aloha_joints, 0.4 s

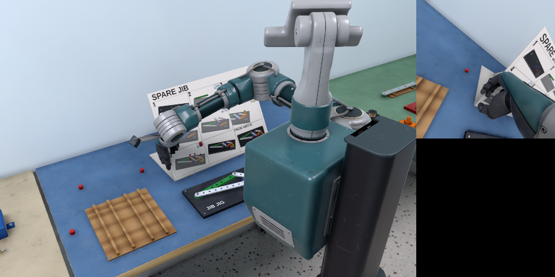R joints 90 18 -101 101 52 -95 104, 550 11 886, -1 -10 -99, 93 -36 3, 20, tips 15 29 125, 23 64 126, 6 65 125, -10 40 66, -21 39 59. Torso joints 643. Base. Camera -325 577 1615, 65 -55 -53, -66 -75 -2
[1.576, 0.320, -1.765, 1.766, 0.910, -1.651, 1.818, 0.21, 0.015, 0.029, 0.125, 0.023, 0.064, 0.126, 0.006, 0.065, 0.125, -0.010, 0.040, 0.066, -0.021, 0.039, 0.059, 0.643, 0.000, 0.000, 0.000]

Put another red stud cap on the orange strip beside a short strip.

[1.566, 0.200, -1.762, 1.448, 0.908, -1.432, 1.491, 0.21, 0.015, 0.029, 0.125, 0.023, 0.064, 0.126, 0.006, 0.065, 0.125, -0.010, 0.040, 0.066, -0.021, 0.039, 0.059, 0.647, 0.000, 0.000, 0.000]
